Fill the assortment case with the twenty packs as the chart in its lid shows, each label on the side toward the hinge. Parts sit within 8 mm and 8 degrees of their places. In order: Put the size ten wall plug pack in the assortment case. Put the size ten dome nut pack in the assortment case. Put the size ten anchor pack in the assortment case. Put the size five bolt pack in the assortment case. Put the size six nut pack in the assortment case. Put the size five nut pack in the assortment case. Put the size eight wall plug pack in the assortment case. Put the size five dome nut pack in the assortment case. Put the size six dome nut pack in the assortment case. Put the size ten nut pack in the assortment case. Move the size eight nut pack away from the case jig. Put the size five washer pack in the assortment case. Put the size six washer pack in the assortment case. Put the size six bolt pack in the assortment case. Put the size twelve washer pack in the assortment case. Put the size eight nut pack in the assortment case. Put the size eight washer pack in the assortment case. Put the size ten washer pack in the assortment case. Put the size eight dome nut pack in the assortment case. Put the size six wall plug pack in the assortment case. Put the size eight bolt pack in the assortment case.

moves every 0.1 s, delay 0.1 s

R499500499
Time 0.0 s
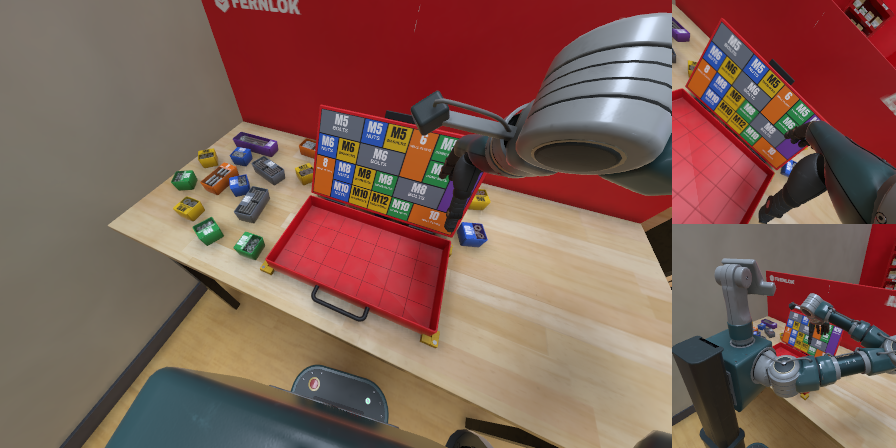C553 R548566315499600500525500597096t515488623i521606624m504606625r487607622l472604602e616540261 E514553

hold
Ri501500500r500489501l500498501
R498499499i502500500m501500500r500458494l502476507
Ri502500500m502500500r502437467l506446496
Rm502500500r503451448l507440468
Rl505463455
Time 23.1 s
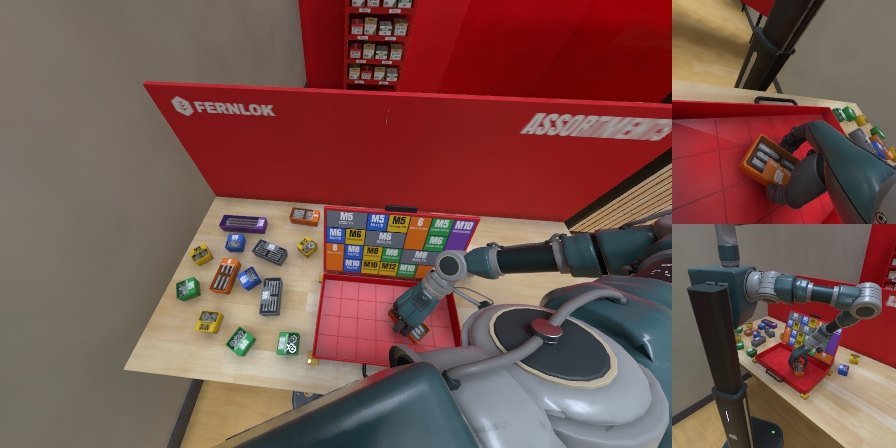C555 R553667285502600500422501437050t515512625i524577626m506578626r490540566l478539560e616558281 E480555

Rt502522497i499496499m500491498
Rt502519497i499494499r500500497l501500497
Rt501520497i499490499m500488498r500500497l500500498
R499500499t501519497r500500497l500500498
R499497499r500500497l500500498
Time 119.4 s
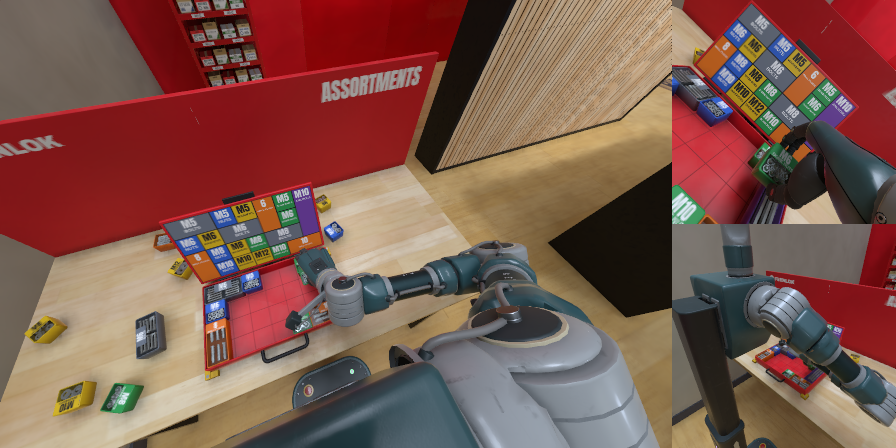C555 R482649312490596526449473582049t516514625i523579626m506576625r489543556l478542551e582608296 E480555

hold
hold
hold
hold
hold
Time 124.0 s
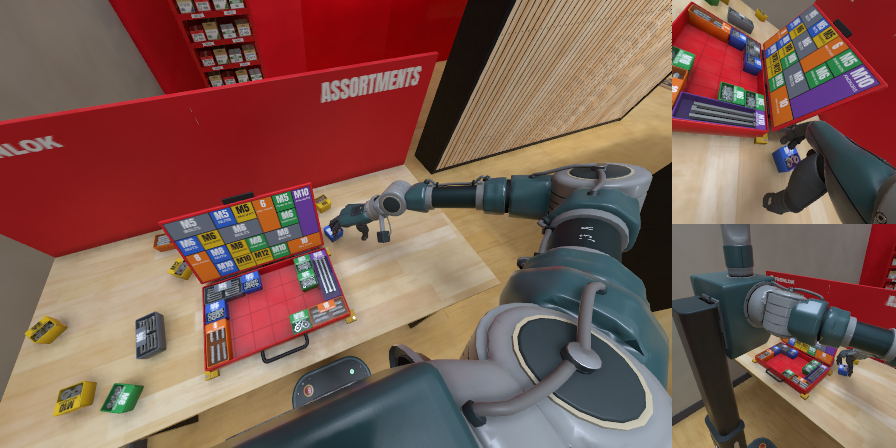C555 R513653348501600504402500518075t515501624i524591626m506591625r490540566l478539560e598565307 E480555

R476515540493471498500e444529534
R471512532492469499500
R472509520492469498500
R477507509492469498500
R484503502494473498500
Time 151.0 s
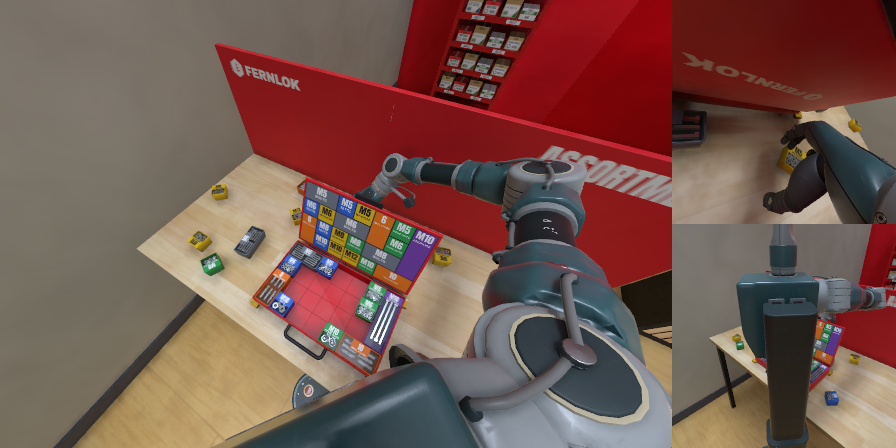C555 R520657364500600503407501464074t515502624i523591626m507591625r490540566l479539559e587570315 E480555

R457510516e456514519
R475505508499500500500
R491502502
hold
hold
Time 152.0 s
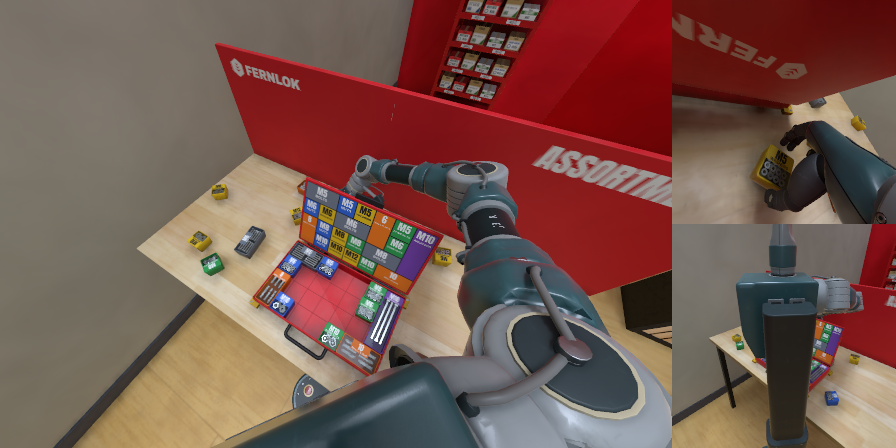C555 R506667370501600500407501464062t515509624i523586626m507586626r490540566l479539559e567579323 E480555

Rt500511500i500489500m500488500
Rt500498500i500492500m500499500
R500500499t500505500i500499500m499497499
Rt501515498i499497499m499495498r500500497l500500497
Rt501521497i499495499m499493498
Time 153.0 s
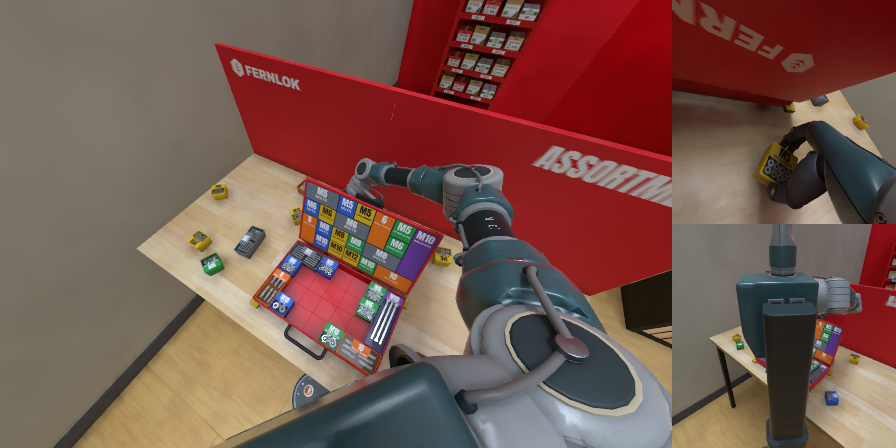C555 R506668370501600500407501464048t515515624i524578626m506578626r490540561l479540555e566580323 E480555

R502457499500504500500e518474502
R504443500498510502500r500501498l500500498
R505439505498520504500
R504444511499528505500
R497448517504530506500r500501499l500501499e527475488
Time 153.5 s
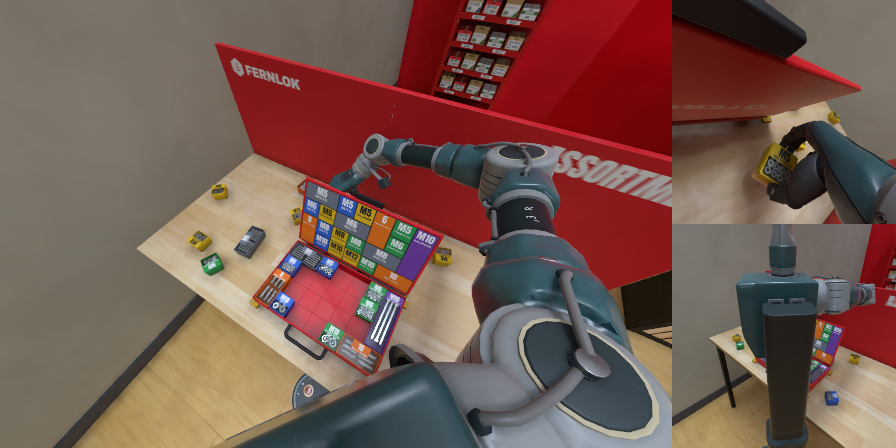C555 R507643372497600499401497484048t515515624i524578626m506578626r490541558l479541552e577568321 E480555

R488451522509529505500e517473493
R480453523512526503500e506471499
R476455520513521502500r500501499e500471502
R477462514512516502500
R481472509510512501500
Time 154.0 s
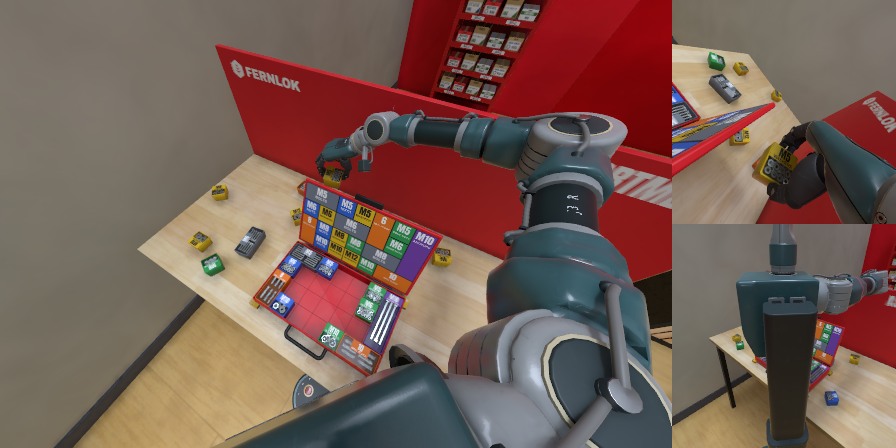C555 R499619385493598520405488528048t515515624i524578626m506578626r490542556l478542551e585553318 E480555

R483477506509510500500
R482478505508510500500
R479480501508510501500
R476481498508509501500
R476481496508509502500e489501506
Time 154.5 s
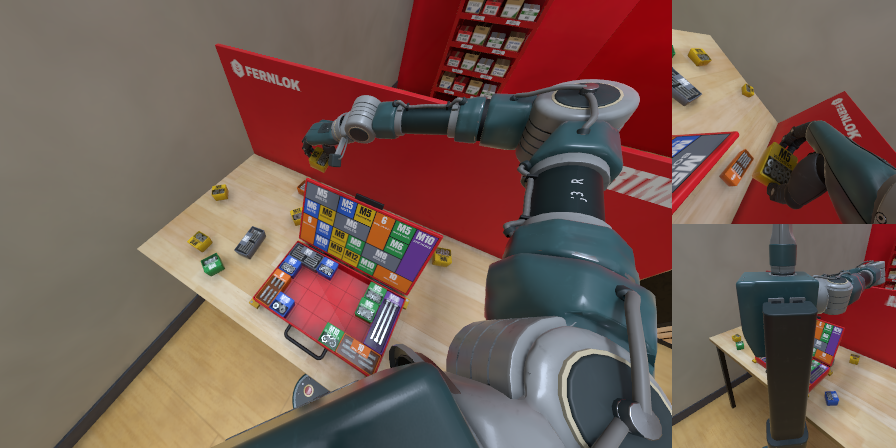C555 R489607388497593535412481543048t515515624i524578626m506578626r490543556l478542551e581544321 E480555

R474481494508509502500e487503507
R465482485510510504500e481509510
R456484474511512507500e477516512
R454489462511512510500e472523513
R460496454509511512500
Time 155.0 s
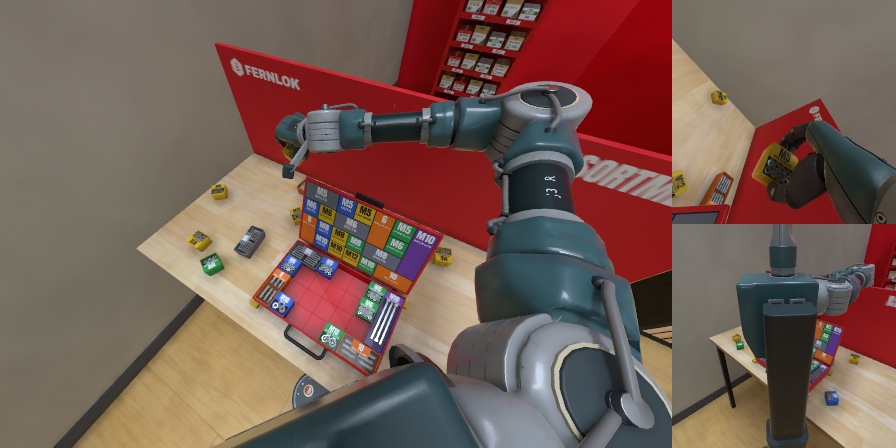C555 R471597381498586551423466555048t515515624i524578626m506578626r490543556l478542551e572547325 E480555

R473505447506511512500e475526508
R488514444503512512500e479527505
R506520446500512511500e490529500
R520524451497512509500e502529496
R531526458495512507500e511526493
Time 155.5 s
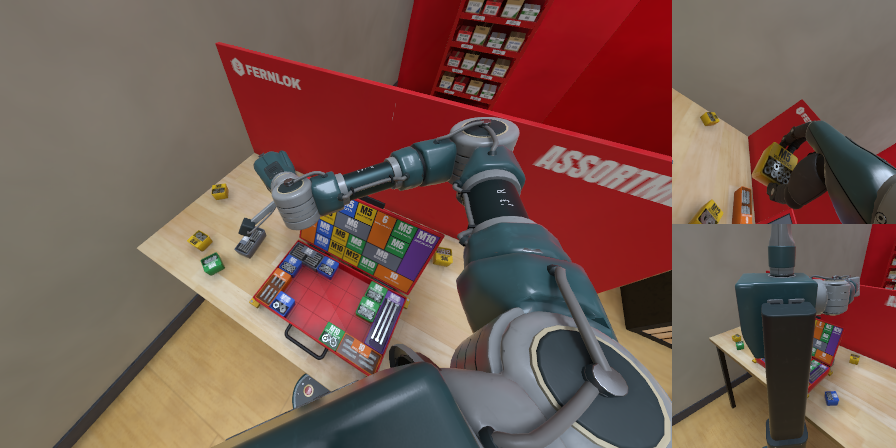C555 R464603354492582557446448566048t515515624i524578626m506578626r490543556l478542551e562561329 E480555

R536527464494512506500e516524490
R538527467494512505500e519522489
R538528469494513505500e517523487
R537530471493515505500e516524487
R537532472493516504500e513526485
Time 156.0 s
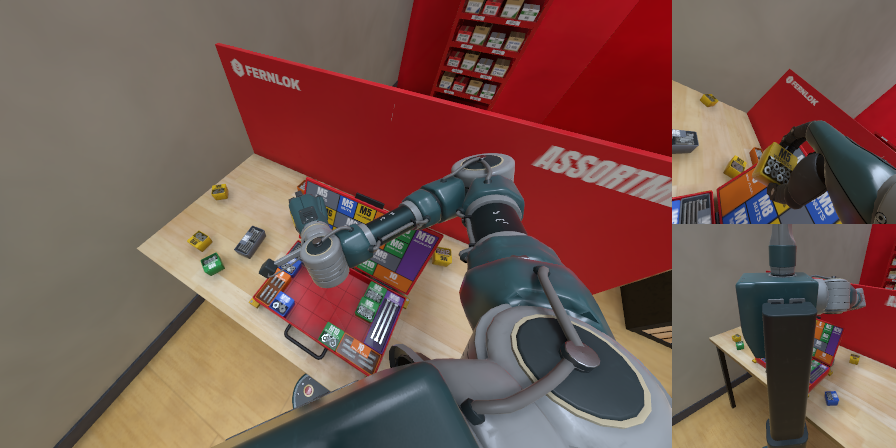C555 R483617336493586551469450581048t515515624i524578626m506578626r490543556l478542551e568575324 E480555

R536535472493518504500e510527485
R534535474494520504500
R524527481495517502500
R512518487496512501500e502525485
R506514491497509500500e510538470
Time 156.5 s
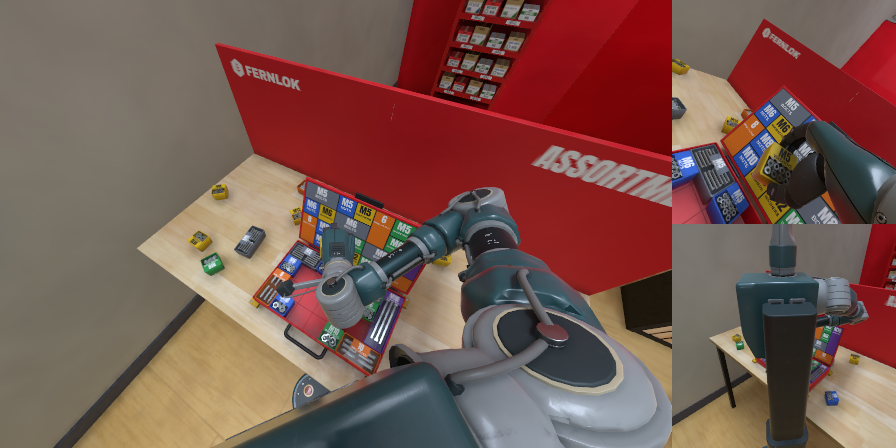C555 R499633324500590543500457590048t515515624i524578626m506578626r490543556l478542551e572589317 E480555

R508515491497510500500e516552451
R512518489497513501500e515553441
R511521489498515501500e506551436
R506523489498517500500e493550432
R503524490497519500500e483545432
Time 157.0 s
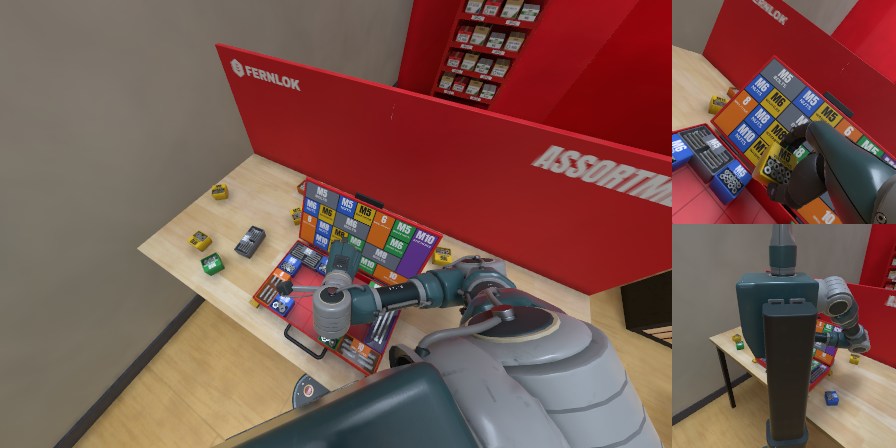C555 R504643319508593536521463590048t515515624i524578626m506578626r490543556l478542551e576614292 E480555

R502523490496519500500e478535439
R500519492497516500500e477524454
R498513495498512500500e479516469
R497507498499506500500e487509483
R498502499
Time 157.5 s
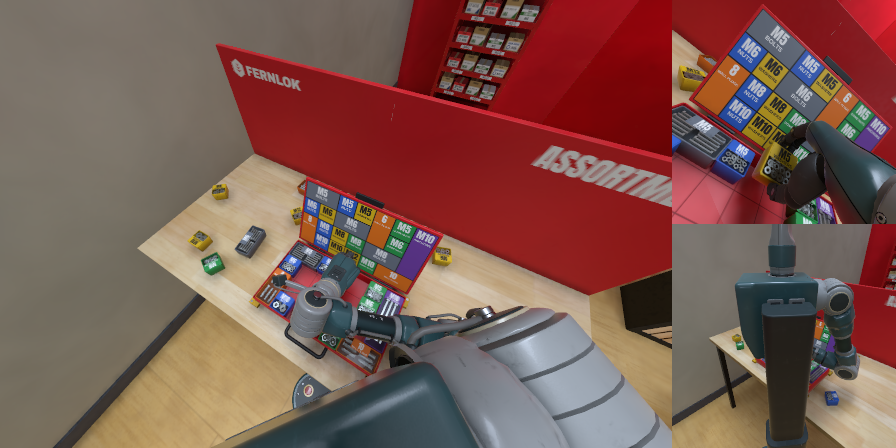C555 R505653315516595527546469583048t515515624i524578626m506578626r490543556l478542551e566631265 E480555

hold
hold
R499506497e500501490
R500514496e500503480
R500520497e499503476
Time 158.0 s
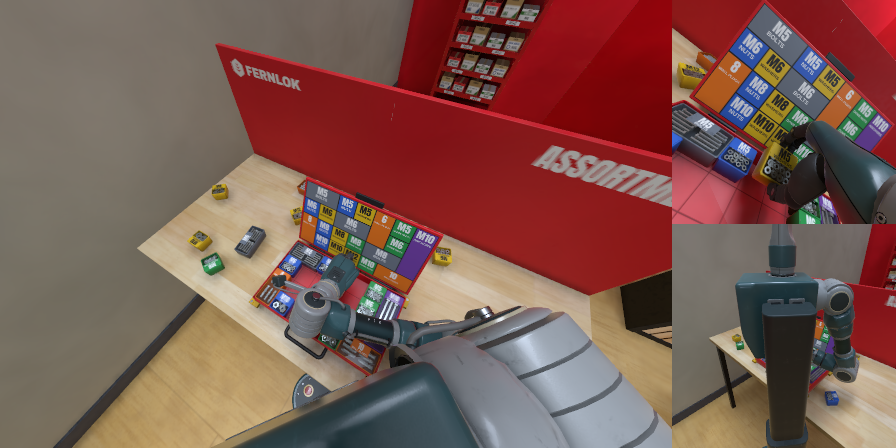C555 R505655314516595527546469583048t515515624i524578626m506578626r490543556l478542551e564632261 E480555

R500522499501500500500e497503478
R499519501i498491498m500490497e497502483
R499514503e496502488
R499509502e496501491
R499505501e497501492
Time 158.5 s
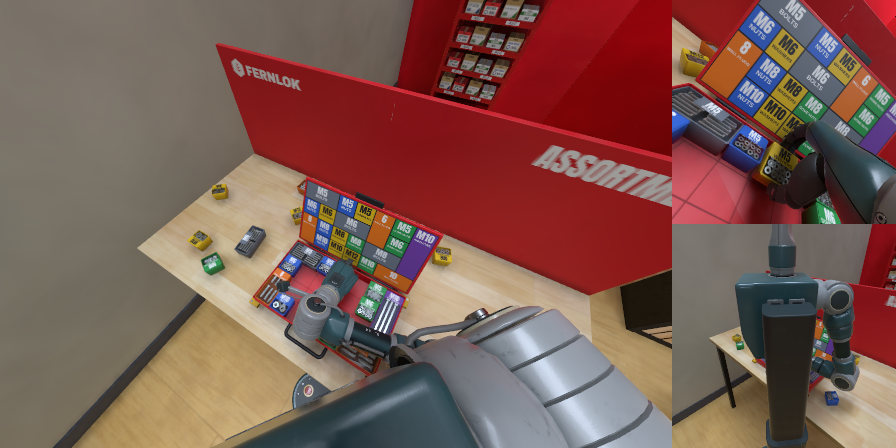C555 R505665315516595527546468583048t515515624i523578625m506577625r490543556l478542551e563634251 E480555

Re498500495
hold
hold
hold
R499499499502500499500t500510499i500496500m500495499e498500496
R499498498504500497500t501500500i500499500m500499500e496501492
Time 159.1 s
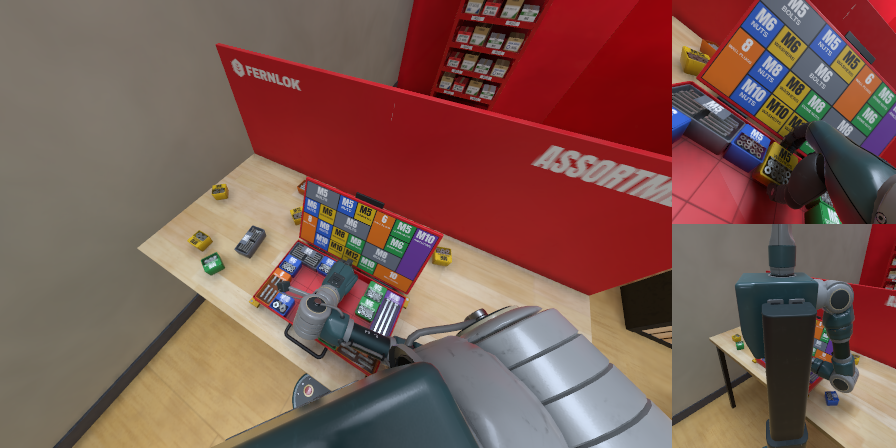C555 R505666316516595528546468583048t515515624i523578625m506578625r490543556l478542551e562634249 E480555

R499497497507500496500t500499500i500501500m500501500e494502487
R498496497510500495500t500499500i500502500m500502500e492502483
R499495499512501493500t500499500i500503500m500503500e492501484
R500495501514500492500t500498500i500503500m500503500e495500492
R502495503514500492500t500493500i500508500m500508500r500498503l500499504
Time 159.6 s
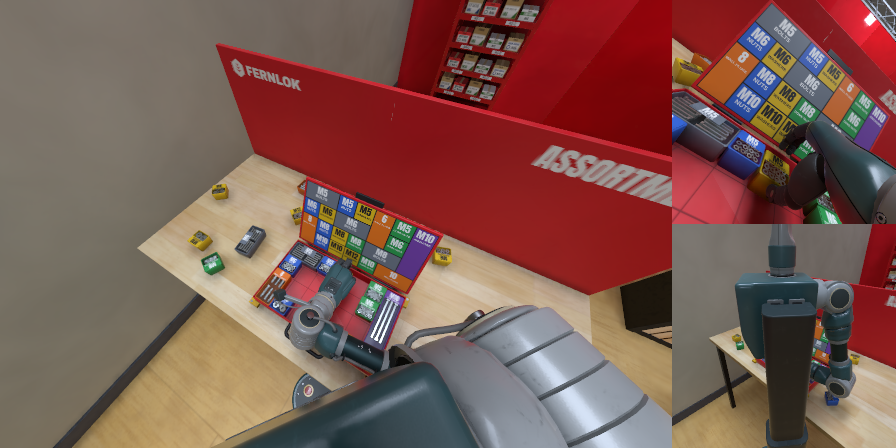C555 R505664316525587542543451576054t516511625i523581625m507580626r490543556l478542551e558635243 E480555

R504496505512500493500t500490500i500510500m500511500r500498506l500499503
R503498506508500496500r500498505l501498506
R502499504503500498500m500504500
R501499502r500500502l500500503
R500497500t499501500r500500502l500500502
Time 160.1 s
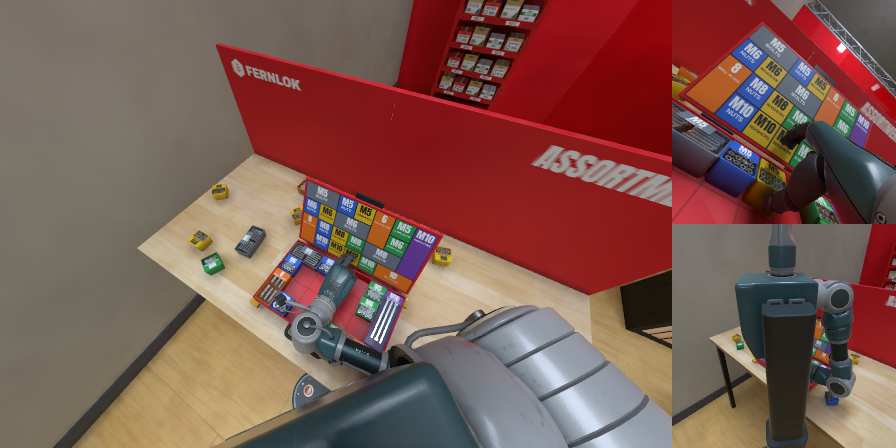C555 R507662319532577555538437568076t515500625i523591625m507591626r490540562l479539557e559635243 E480555

R498492497i501500500r500500502
R496488494t500503500r500500502e497500492
R497490494r500500502e496500491
R498496497t500501500l500500501
hold
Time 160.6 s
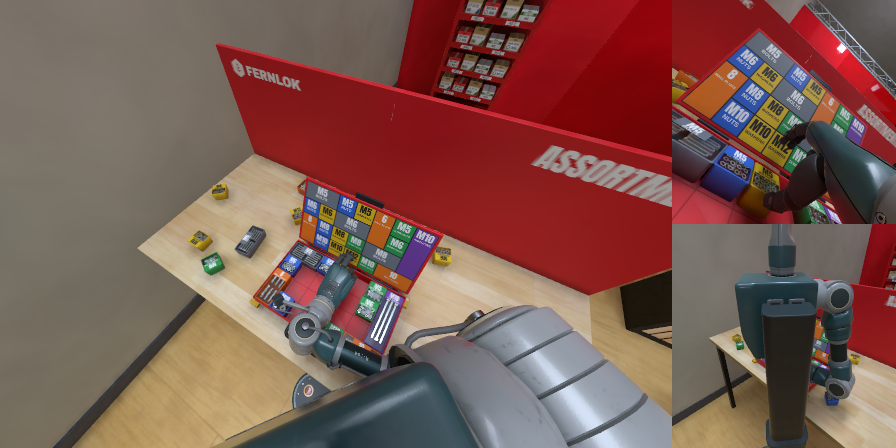C555 R506658317532578554537437568074t515502624i524591625m507591626r490540565l479539559e558635241 E480555

hold
R484499495t500497500i500503500m500503500
R469498491499498501500
R465496490494489504500
R471496491489479508500
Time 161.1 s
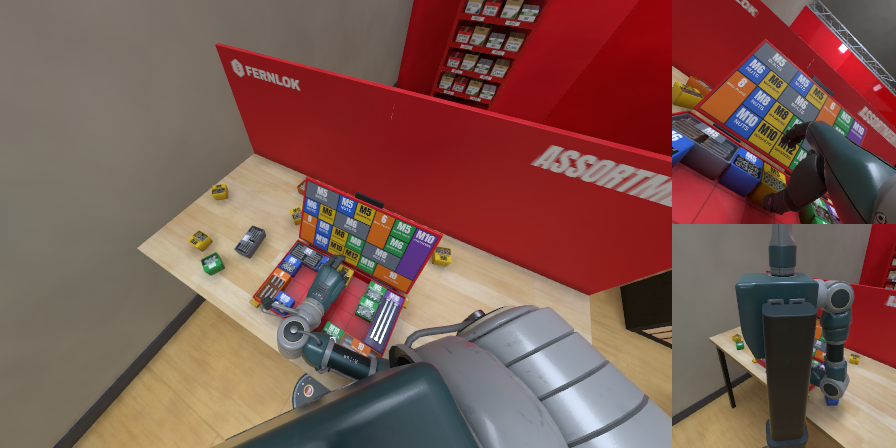C555 R498657315530579554536438570079t515500624i524593625m507594626r490540566l478539560e552636240 E480555

R476497492485473510500e527495506
R478497494484473509500e528494512
R481496496486477507500e522495514
R485497496489483505500
R491499497494490503500
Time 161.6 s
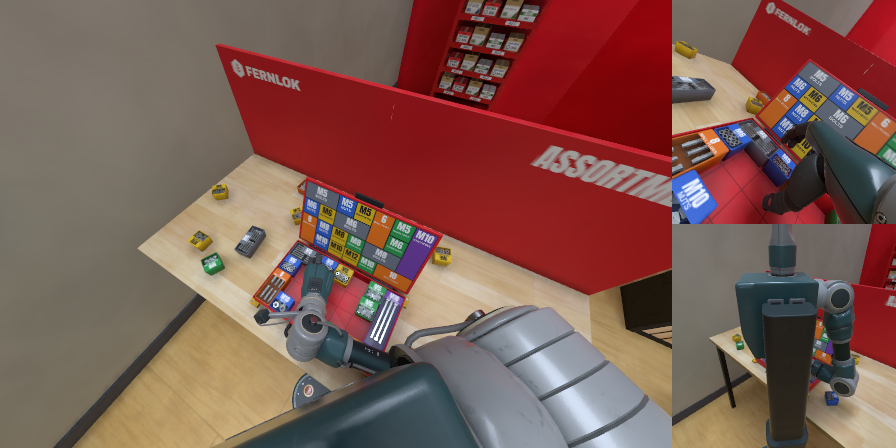C555 R484657312497593537508463593079t515500624i524594625m507594626r490540566l478539560e561634244 E480555

hold
hold
B500501499
B501506491
B502517477
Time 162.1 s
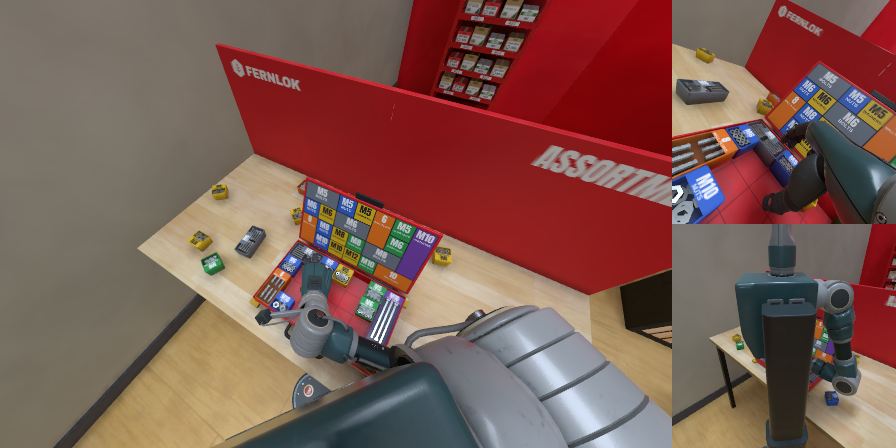C555 R483656311493594533504467594079t515500624i524594625m507594626r490540566l478539560e564633246 E480555

B503529461
B505540447
B506547437
B507552431
R500500501 B508553429
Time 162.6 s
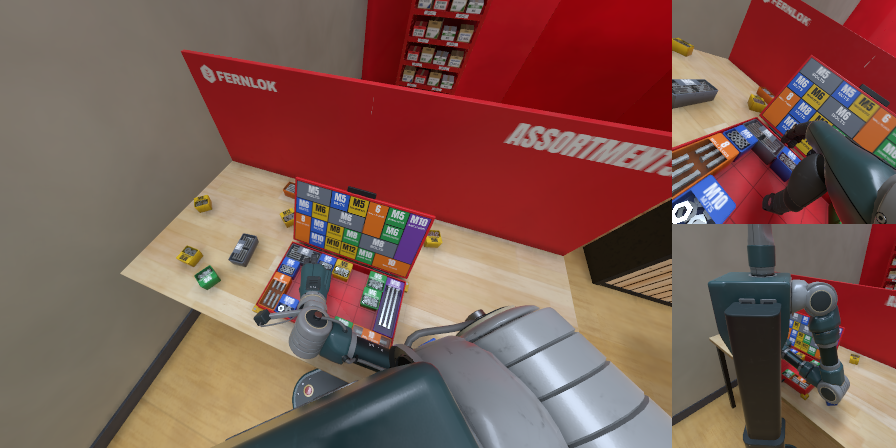C555 R483656311494594534504467594079t515500624i524594625m507594626r490540566l478539560e565634248 E480555

B508551431
B507546437
B506539447
B504529460
B502517476
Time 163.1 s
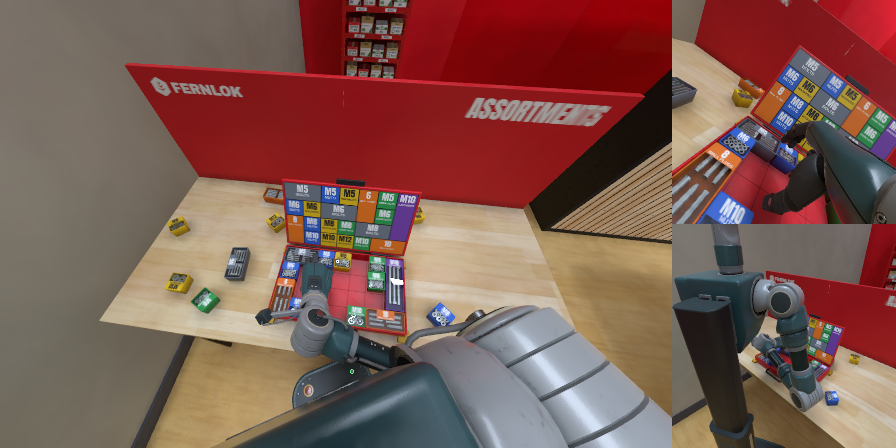C555 R484656312494594534504467594079t515500624i524594625m507594626r490540566l478539560e566633248 E480555

hold
hold
hold
hold
hold
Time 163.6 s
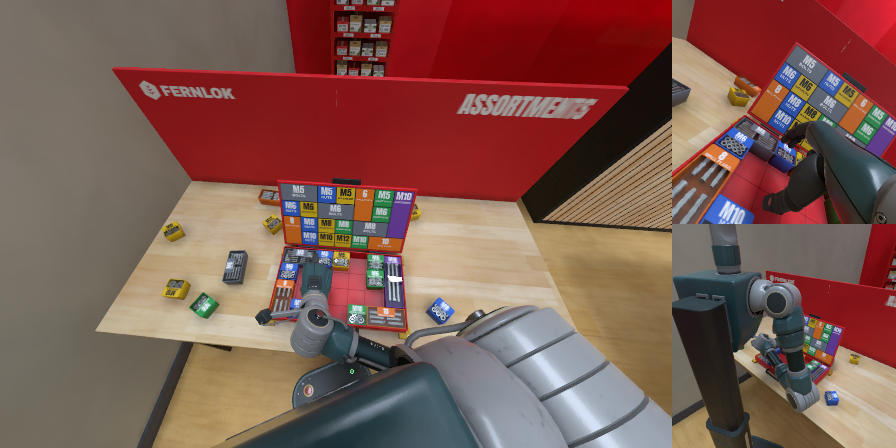C555 R483656311493594533504467594079t515500624i524594625m507594626r490540566l478539560e563633246 E480555

hold
hold
hold
R499488510496499500500
R498475522491498499500
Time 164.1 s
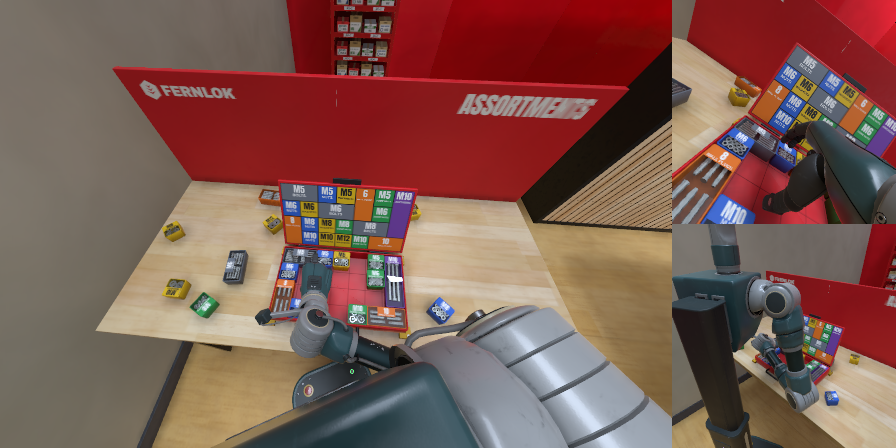C555 R483656311494594533503467595079t515500624i524594625m507594626r490540566l478539560e564633246 E480555

R502461532487497499500
R508454535486495499500e482500546
R516449533488493500500e490495550
R523449529491492501500e498491546
R531451523494492502500
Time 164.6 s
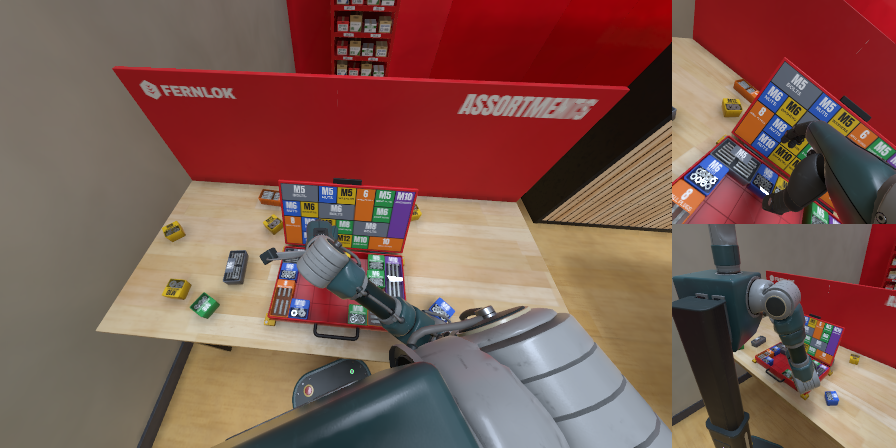C555 R488634328492599511495489599079t515500624i524594625m507594626r490540566l478539560e556634264 E480555

R536454519496492502500
R541457517497492502500
R544460516498492502500
R547464516499492502500e539478520
R549467517500493502500e561465515
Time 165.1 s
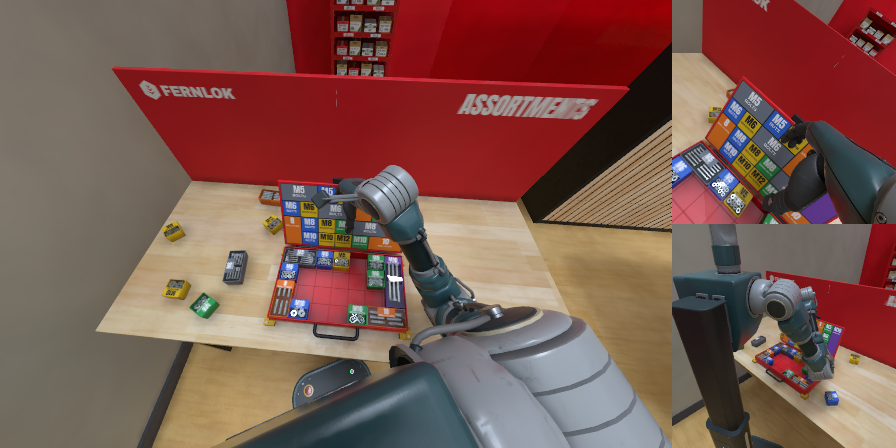C555 R509610338487599503481495598079t515500624i524594625m507594626r490540566l478539560e563627280 E480555

R551471519501494503500e569459504
R552476520501494503500e551469493
R552484522501494502500e530483488
R552491526501495501500e518491489
R552500529501496500500e512495490
